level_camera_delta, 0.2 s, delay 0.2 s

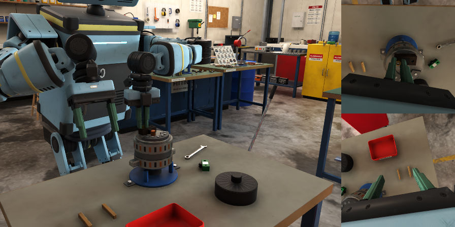R -175 235 681, 24 92 -32, -79 -1 -62, 74. L -93 300 934, 0 100 0, 89 0 45, 12. Base. Camera 485, 0 27 96, 100 -1 0

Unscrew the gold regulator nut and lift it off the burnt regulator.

R500500500 L501500500500393499488 B500500500
